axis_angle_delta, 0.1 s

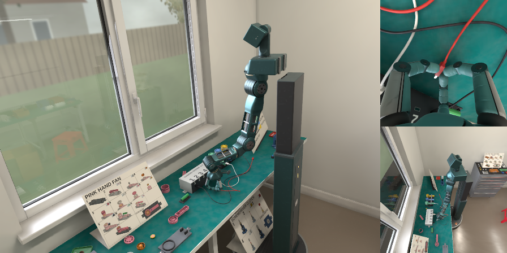R 267 227 773, -1 6 -100, -13 99 6, 7, tips 0 -18 137, 8 4 133, -8 5 133. Base. Camera -493 1473 1803, 55 -75 -37, -83 -55 -10

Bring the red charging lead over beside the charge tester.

position: 0.1 0.0 -0.4; rotation: -0.24 0.25 -0.94 0.7; gripper: 0.0; thumb: 0.0 1.2 -0.8; index: -0.6 -0.5 -0.6; middle: 0.6 -0.4 -0.5
base: 0.0 0.0 0.0
